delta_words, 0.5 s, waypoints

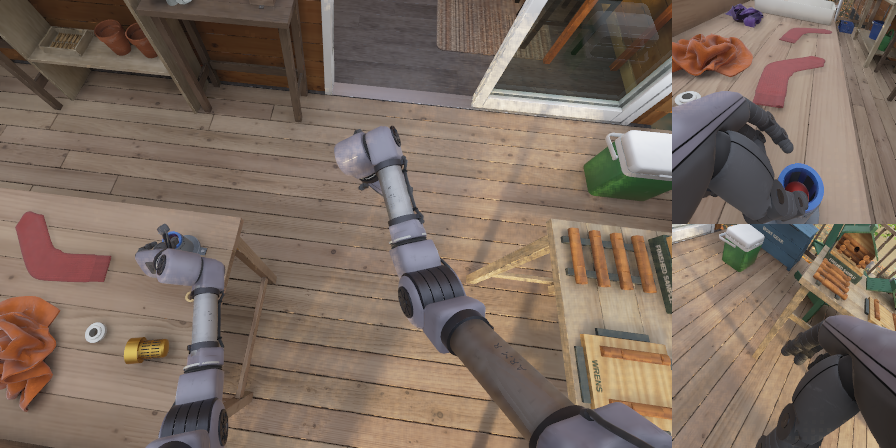R 131 744 391, -7 99 9, 99 8 -9, 96, tips 15 -12 123, 26 105 124, 5 106 125, -16 106 122, -40 102 103. L -469 789 249, -14 76 64, 94 -11 33, 25, tips 15 -19 125, 23 -74 125, 5 -43 74, -11 -40 66, -27 -38 59. Base. Camera 1717, 0 93 36, 100 0 0

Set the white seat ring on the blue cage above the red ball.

R right 0 L left 39 up 1 near 65 tipnear 1 ccw 1 open 17t500511500i501489500m500500500r500500500l500500500 B500500500
